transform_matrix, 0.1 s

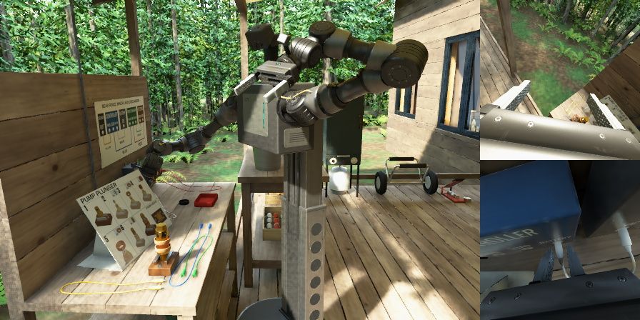R 585 -455 920, 46 -27 -84, -50 -86 0, 25. L 391 471 1438, 86 11 -50, 21 -97 15, 110. Base. Camera 818 1271 1471, -42 -88 -23, -90 44 -3
right matrix: 0.729 -0.503 0.465 0.585 -0.424 -0.864 -0.270 -0.455 0.538 0.000 -0.843 0.920; gripper: 0.025
left matrix: 0.464 0.209 0.861 0.391 0.232 -0.967 0.110 0.471 0.855 0.148 -0.497 1.438; gripper: 0.110
base: 0.000 0.000 0.000

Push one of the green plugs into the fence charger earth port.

right matrix: 0.732 -0.503 0.459 0.584 -0.426 -0.864 -0.266 -0.454 0.531 -0.001 -0.847 0.922
